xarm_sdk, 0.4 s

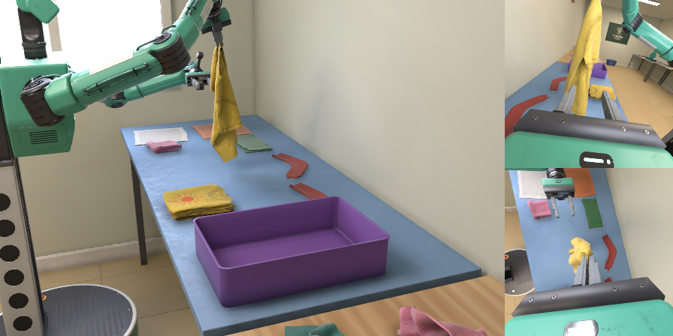R 680 1 511, 28 41 -87, 96 -7 28, 3. L 667 198 323, 0 -99 -11, -100 0 0, 50. Base. Camera 166 -1900 740, 30 89 -34, 95 -32 -2
right.set_servo_cartesian([680.0, 1.1, 511.1, 161.9, -24.4, 93.8])
right.set_gripper_position(24)
left.set_servo_cartesian([667.0, 197.8, 323.0, 178.1, -83.7, -88.1])
left.set_gripper_position(384)
base.move(0.0, 0.0, 0.0)

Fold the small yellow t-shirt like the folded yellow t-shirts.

right.set_servo_cartesian([678.7, 2.3, 511.5, 167.0, -25.7, 76.8])
right.set_gripper_position(15)
left.set_servo_cartesian([659.4, 192.0, 322.8, 182.1, -83.8, -88.7])
base.move(0.1, 0.0, 0.0)
